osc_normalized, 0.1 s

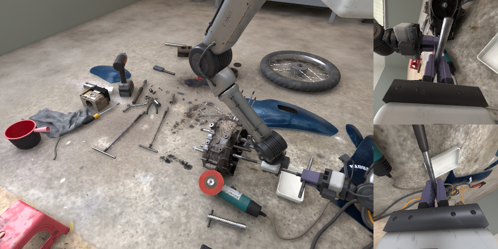R 10 -99 174, -24 37 -90, -87 32 37, 9. L 51 -13 199, -43 -87 -25, -12 33 -94, 10. Base. Camera 541 -349 839, -73 -11 -68, -16 99 0

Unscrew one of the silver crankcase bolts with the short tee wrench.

[0.000, 0.000, 0.000, 0.000, 0.000, 0.000, 1.00, -0.003, 0.001, -0.005, 0.012, 0.016, 0.001, 0.36, 0.000, 0.000, 0.000]
